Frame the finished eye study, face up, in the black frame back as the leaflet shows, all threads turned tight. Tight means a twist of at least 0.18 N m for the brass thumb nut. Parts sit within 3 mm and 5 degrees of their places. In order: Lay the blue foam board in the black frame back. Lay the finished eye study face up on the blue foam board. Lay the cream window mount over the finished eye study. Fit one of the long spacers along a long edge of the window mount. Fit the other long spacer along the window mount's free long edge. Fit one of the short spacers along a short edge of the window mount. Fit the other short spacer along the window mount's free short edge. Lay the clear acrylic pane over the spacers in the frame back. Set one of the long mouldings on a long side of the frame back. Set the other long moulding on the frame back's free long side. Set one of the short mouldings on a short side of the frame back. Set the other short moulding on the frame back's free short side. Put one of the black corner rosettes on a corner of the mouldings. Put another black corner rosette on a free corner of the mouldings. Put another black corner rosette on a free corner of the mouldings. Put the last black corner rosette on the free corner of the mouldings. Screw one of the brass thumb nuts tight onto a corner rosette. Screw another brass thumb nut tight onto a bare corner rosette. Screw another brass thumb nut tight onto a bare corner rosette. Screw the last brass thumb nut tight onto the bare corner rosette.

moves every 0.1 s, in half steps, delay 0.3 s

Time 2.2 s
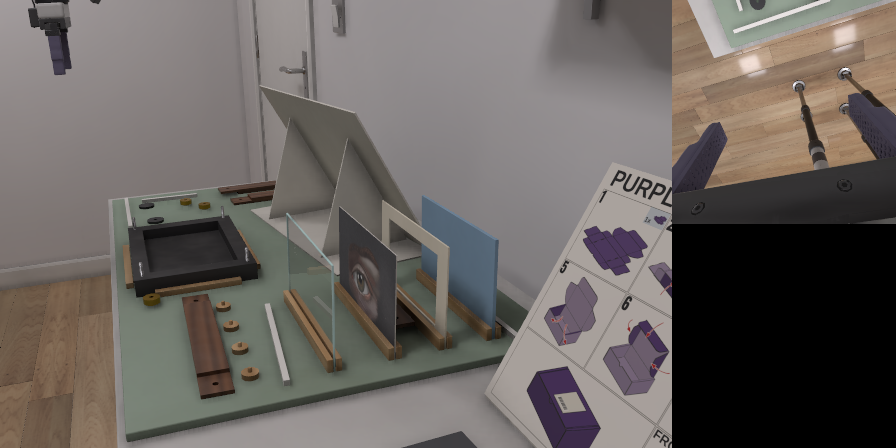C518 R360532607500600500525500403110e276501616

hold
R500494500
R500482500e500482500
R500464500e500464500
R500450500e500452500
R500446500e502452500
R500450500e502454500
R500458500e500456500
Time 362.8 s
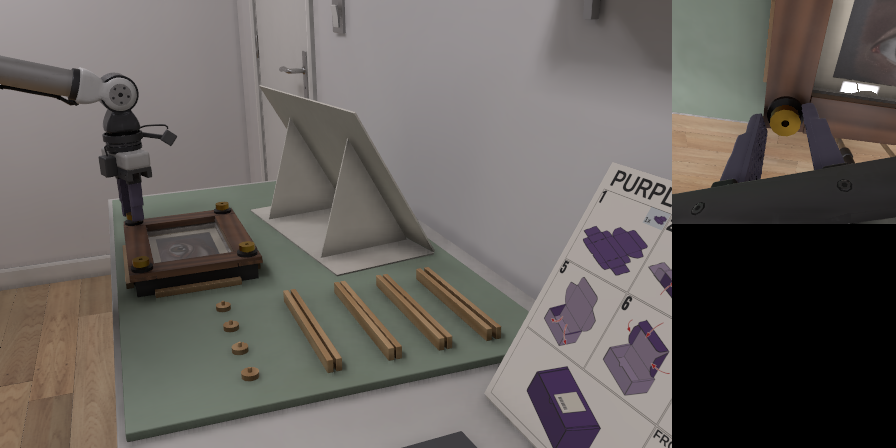C518 R399596561499600500563500422033e327511516

R500500500500384500500e500502500
R500500500500382500500
R500500500500382500500
R500500500500382500500
R500500500500382500500e498504500
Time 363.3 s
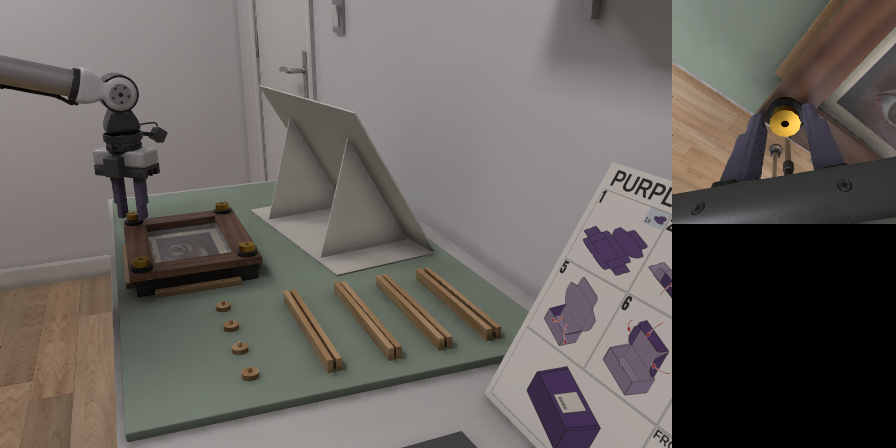C518 R400596561499600499596500473033e327511516

R500500500500382500500
R500500500500382500500
R500500500500382500500
R500500500500382500500
R500500500500382500500
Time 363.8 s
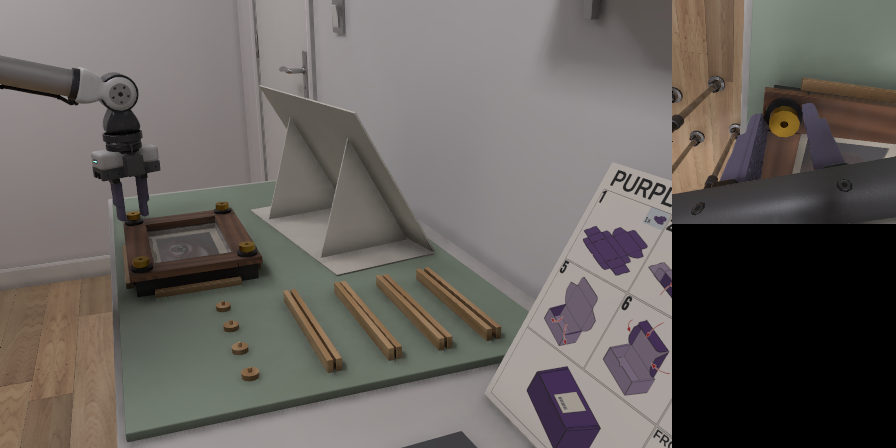C518 R399596561500600499571501570033e327511516

R500500500500382500500
R500500500500382500500e496502497
R500500500500382500500
R500500500500382500500
R502498500500382500500
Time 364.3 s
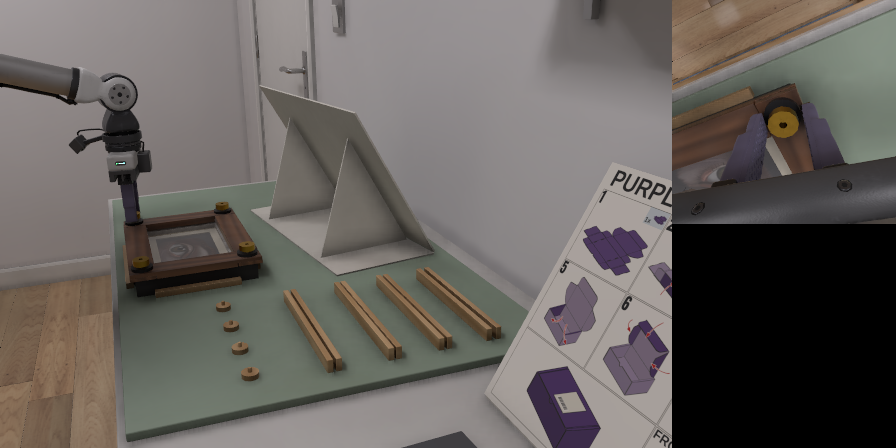C518 R399596561500600499476501597033e327510516

R500500500500382500500
R500500500500382500500
R500500500500382500500e500500500
R500500500500382500500
R500500500500382500500
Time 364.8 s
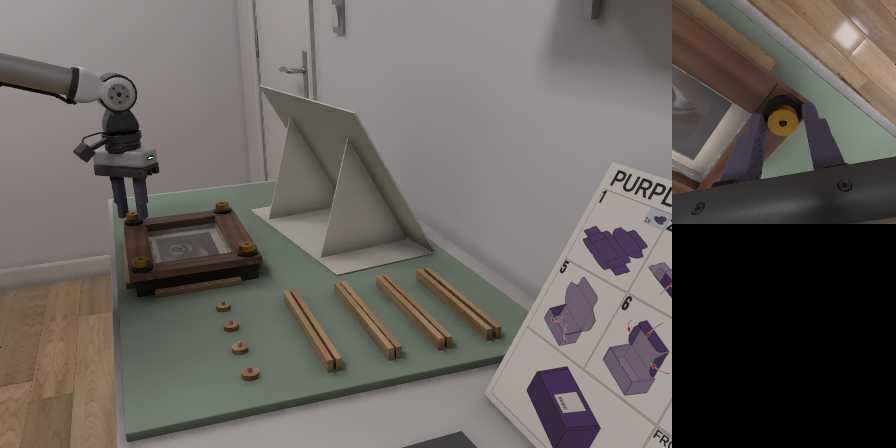C518 R399596561501600500404501528033e327509515

R500500500500382500500
R500500500500384500500
R500500500500382500500
R500500500500382500492e500498500
R500500500500382500500
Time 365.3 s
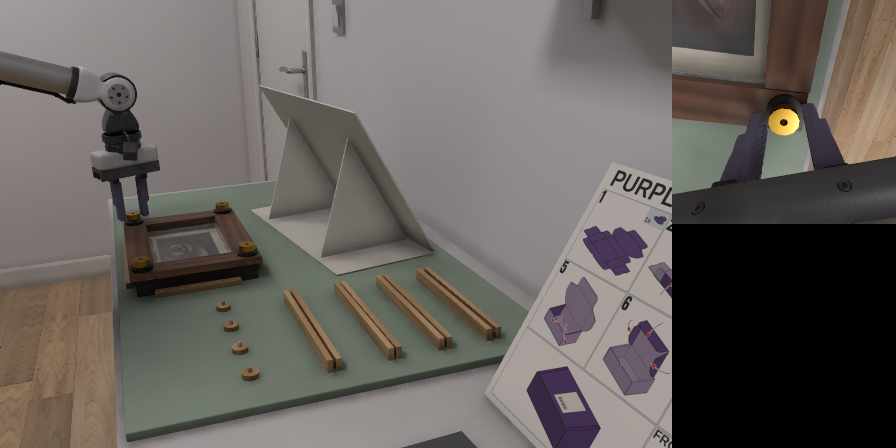C518 R400596561501600500427501431033e327508515

R500500500500398500500
R500500500500474500500
R500500500500560500500
R500500502500608500492
R500500500500618500500
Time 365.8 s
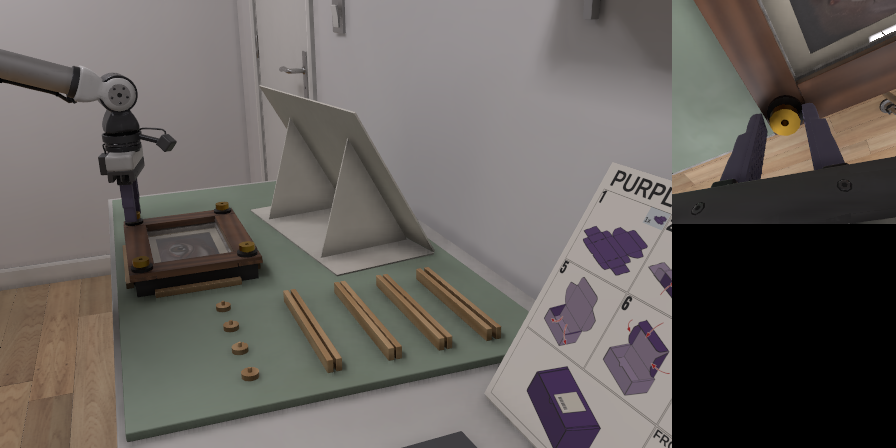C518 R399596561500600501513501401029e328507516

R500500502500618500500
R500500502500618500500
R500500502500618500492e498510500
R500500500500618500500
R500500500500618500500
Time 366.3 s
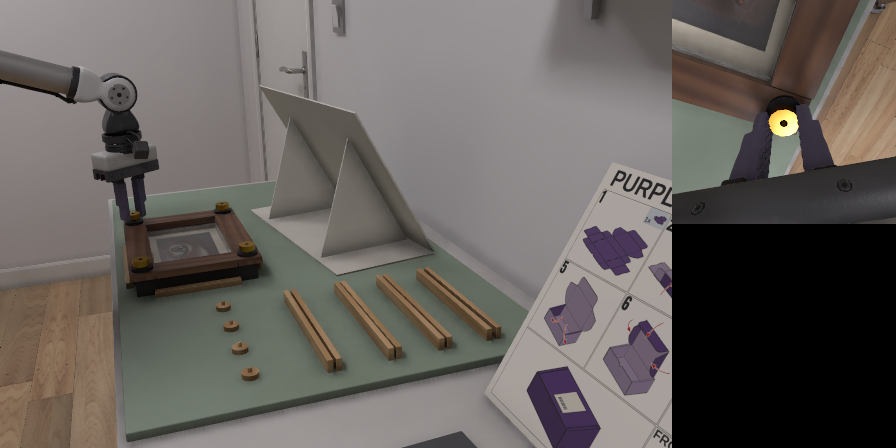C518 R400596561500600500428500430023e328507516

R500500500500618500500
R500500500500618500500
R498500500500618500500
R498500500500618500500
R498500500500618500500
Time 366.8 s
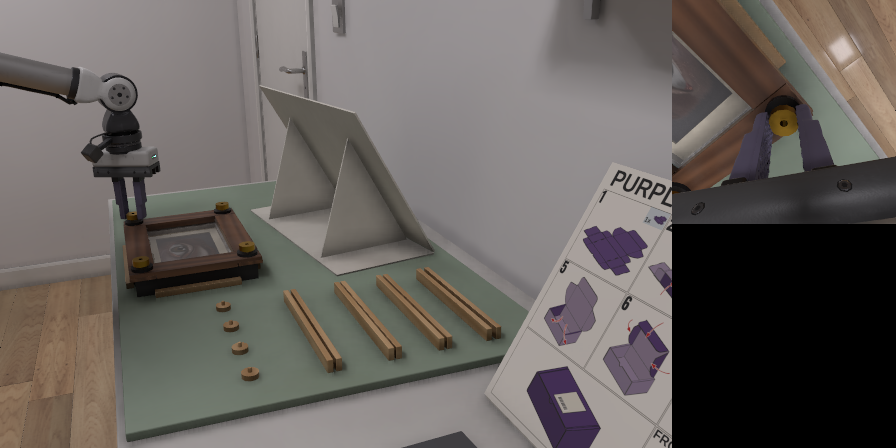C518 R400596561500600499404501527023e327509516

R498500500500618500500
R498500500500618500500
R498500500500618500500
R498500502500618500500e498510500
R498500502500618500500
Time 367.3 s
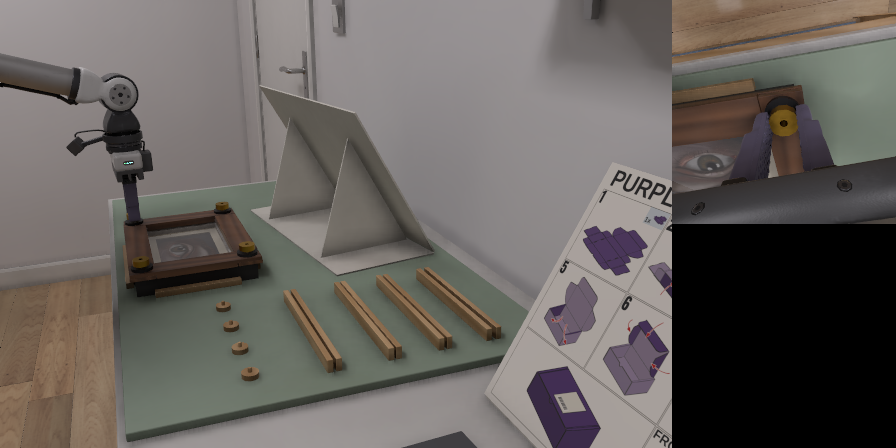C518 R400596561500600499474501597023e327510516

R498498502500618500500
R498498502500618500500
R498498502500618500500
R498498502500618500500
R498498502500618500500
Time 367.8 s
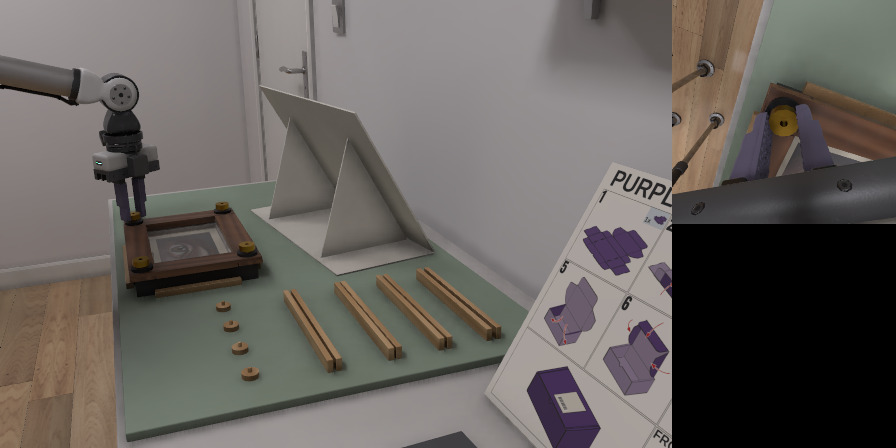C518 R400596561499600499571501571023e327511516

R498498502500618500500
R498498502500618500500
R498498502500618500500
R498498502500610500510
R500498502500572500500
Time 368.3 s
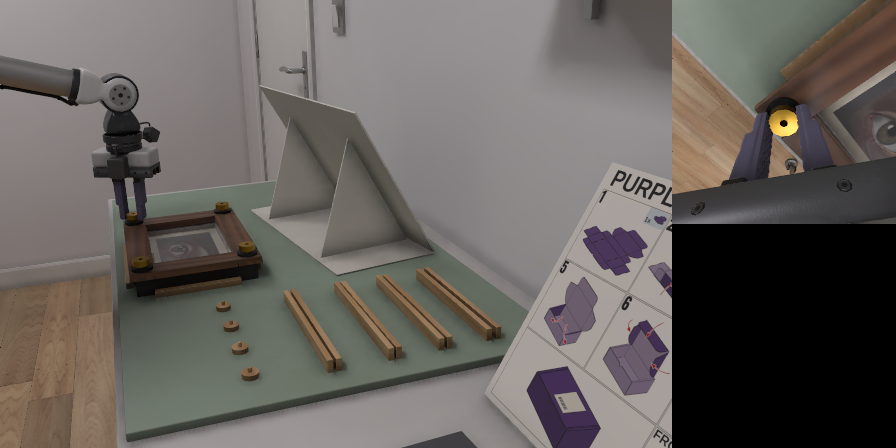C518 R400597561499600500597500475023e327511516

hold
hold
hold
hold
hold
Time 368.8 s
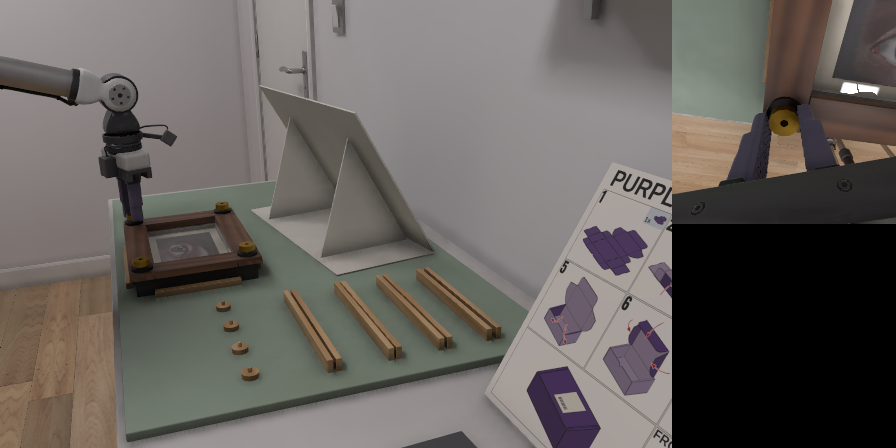C518 R400596561500600500563500423032e327511515

hold
R500500500500454500500e498508500
R500500500500408500500
R498500500500384500500
R500500500500382500500
R500500500500382500500
R500500500500382500500
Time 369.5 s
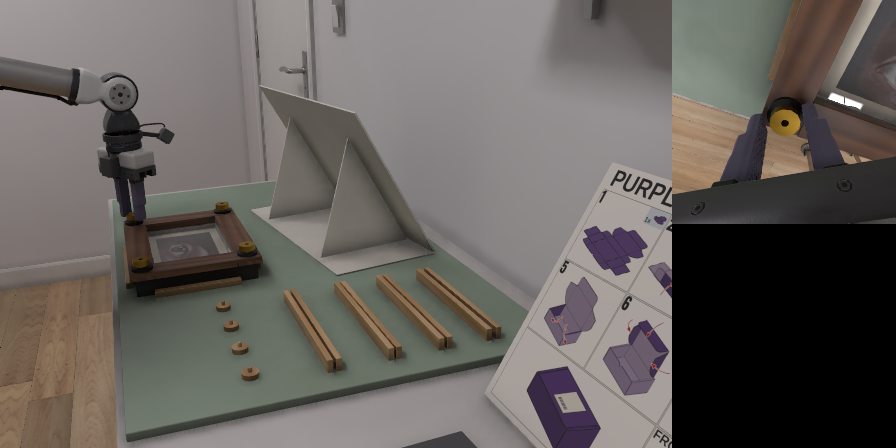C518 R400596561500600500584500445033e327512515

R500500500500382500500
R500500500500382500500
R500500500500384500500e500502500
R500500500500384500500
R500500500500382500500
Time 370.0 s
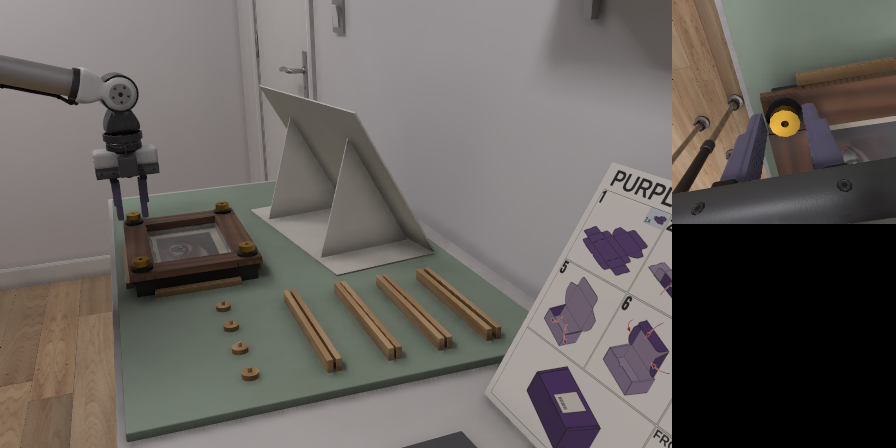C518 R399596561499600499589501545033e327511516

R500500500500382500500
R500500500500382500500
R500500500500382500500e496502497
R500500500500382500500
R500500500500382500500
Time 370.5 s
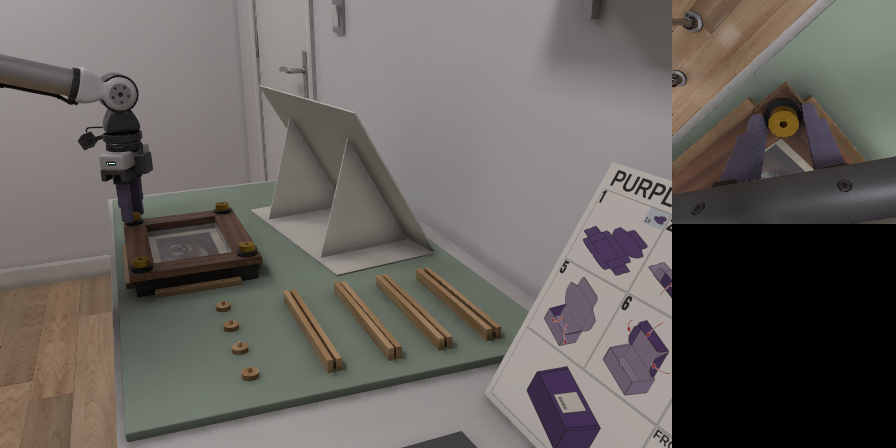C518 R399596561500600499507501600033e327510516

R500500500502382500500
R502500500502382500500
R500500500500382500500
R500500500500382500500e498504500
R500500500500382500500
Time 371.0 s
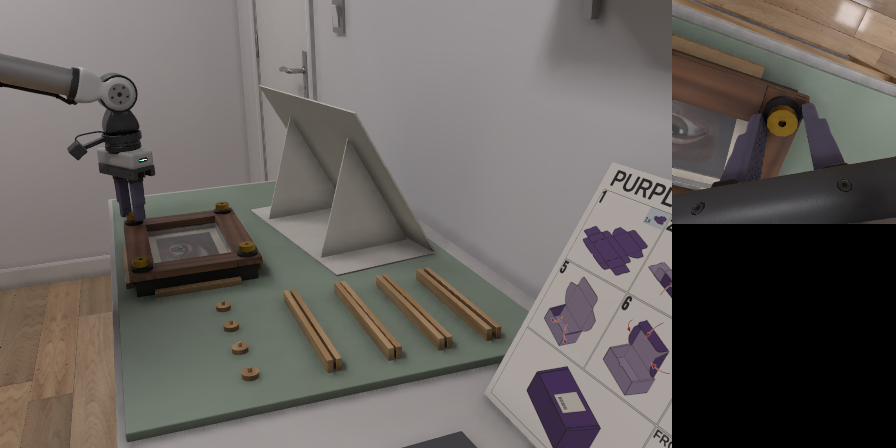C518 R399596561500600499417501556033e327510515

R500500500500382500500
R500500500500382500500
R500500500500382500500
R500500500500382500500
R500500500500382500492
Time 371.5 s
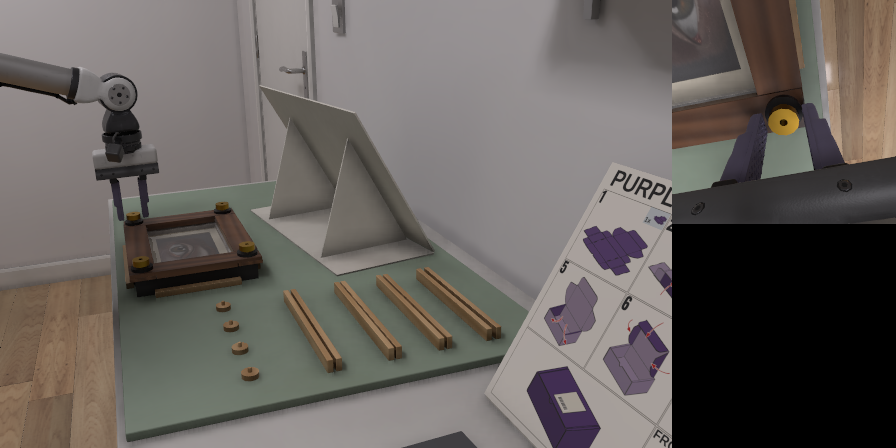C518 R400596561500600500410500457033e327509515

R500500500500382500500
R500500500500398500500
R500500500500476500500
R500500502500560500492e498510500
R500500502500608500500
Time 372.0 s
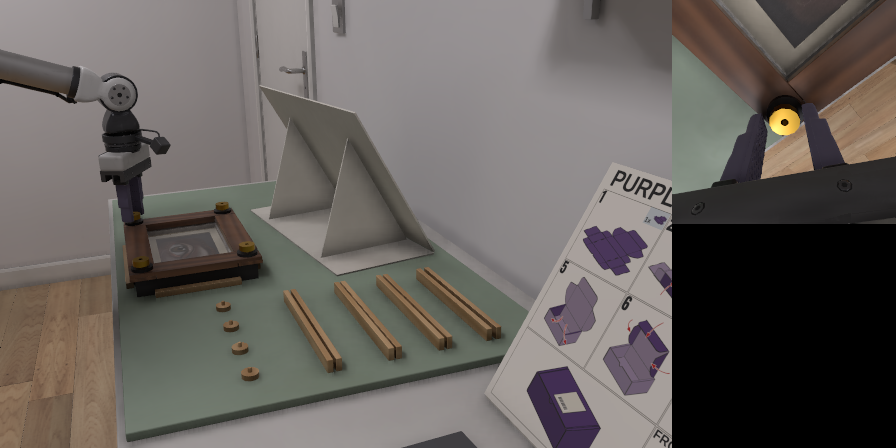C518 R400596561500600500491500400033e328507516

R500500502500618500500
R500500502500618500500
R500500500500618500492
R500500500500618500500
R500500500500618498500
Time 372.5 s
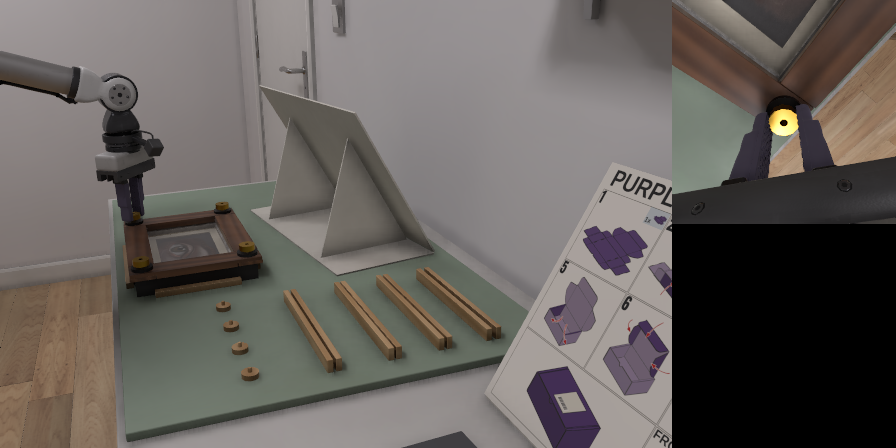C518 R400596561500600500453500412023e328508516

R500500500500618498500
R500500500500618500500
R500500500500618500500
R498500500500618500500
R498500500500618500500
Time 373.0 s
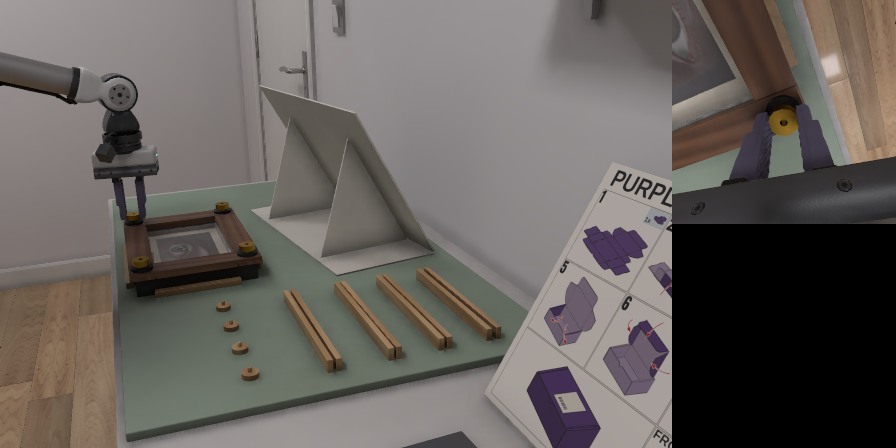C518 R400596561500600500400500496023e328509516

R498500500500618500500e494510497
R498498500500618500500
R498498500500618500500
R498498500500618500500
R498498502500618500500
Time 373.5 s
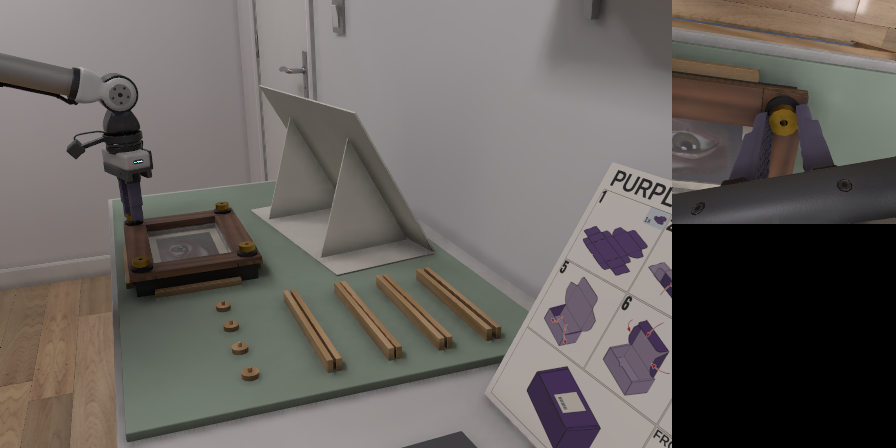C518 R400596561500600499446501584023e327510516

R498498502500618500500
R498498502500618500500
R498498502500618500500
R498498502500618500500
R498498502500618500500
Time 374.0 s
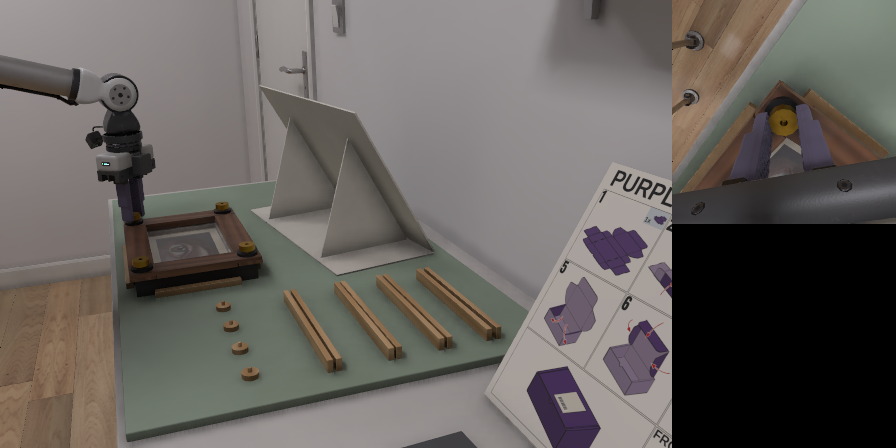C518 R400597561500600499546501589023e327511516

R498498502500618500500
R498498502500618500500
R498498502500618500500
R500498502500618500500
R500498502500610500510
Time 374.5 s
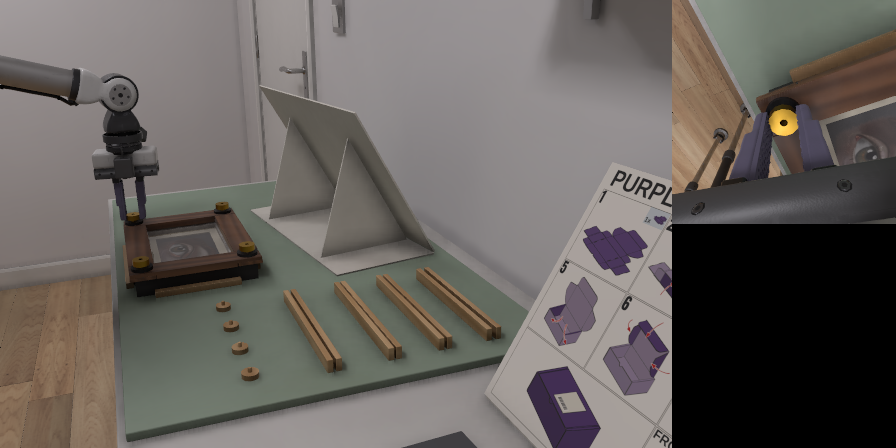C518 R400597561500600499600500506023e327511516

R500498502500572500500
R500498502500530500500
hold
hold
hold
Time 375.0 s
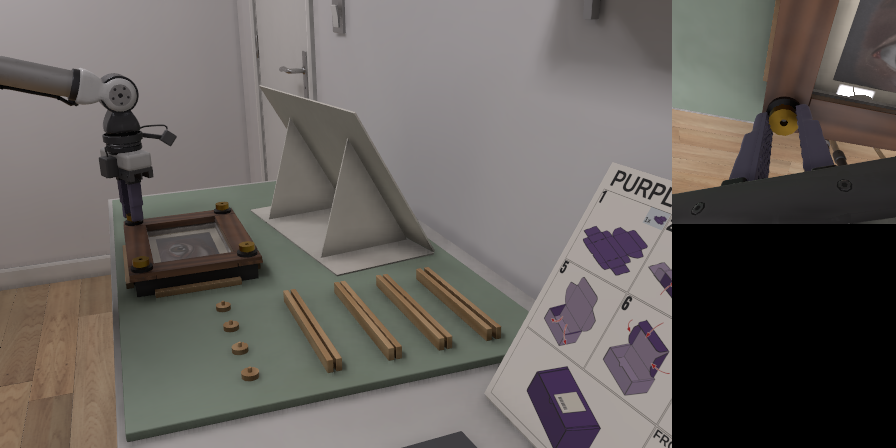C518 R400597561499600500565500424029e327511516

R500500500500454500500e498508500
R500500500500406500500
R500500500500382500500
R500500500500382500500
R500500500500382500500
